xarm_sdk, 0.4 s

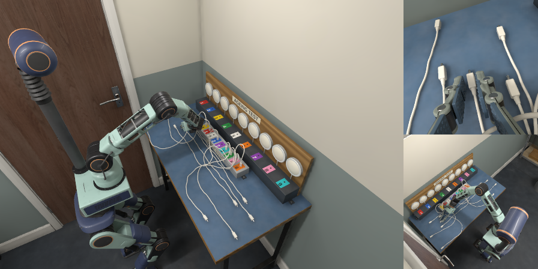R 543 293 28, 1 78 -63, 100 -2 -1, 18. Base. Camera 117 -855 1024, 32 67 -66, 89 -46 -4
arm.set_servo_cartesian([543.5, 293.2, 28.2, -179.1, -51.2, 88.1])
arm.set_gripper_position(111)
base.move(0.0, 0.0, 0.0)

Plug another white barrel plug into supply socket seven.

arm.set_servo_cartesian([543.7, 296.2, 22.2, -179.3, -51.2, 88.2])
base.move(0.0, -0.1, 0.0)
